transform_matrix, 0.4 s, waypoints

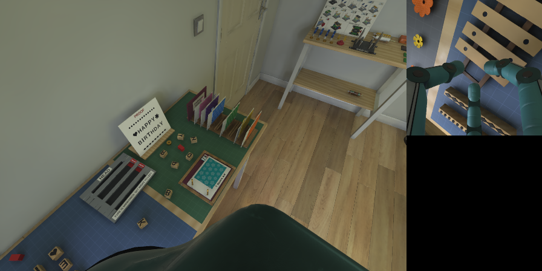R 381 422 63, 5 46 -89, -9 -88 -46, 32, tips 0 -24 152, 21 12 152, -21 12 152. Base. Head -52 52. Camera 77 -59 768, 39 -49 -78, -78 -62 0
matrix: 0.995 -0.085 0.046 0.381 -0.096 -0.881 0.462 0.422 0.001 -0.465 -0.885 0.063; gripper: 0.032; thumb: 0.000 -0.024 0.152; index: 0.021 0.012 0.152; middle: -0.021 0.012 0.152
base: 0.000 0.000 0.000
head: -0.900 0.902

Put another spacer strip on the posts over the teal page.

matrix: 0.994 -0.093 0.050 0.385 -0.105 -0.881 0.462 0.439 0.001 -0.465 -0.886 0.031; thumb: 0.000 -0.025 0.152
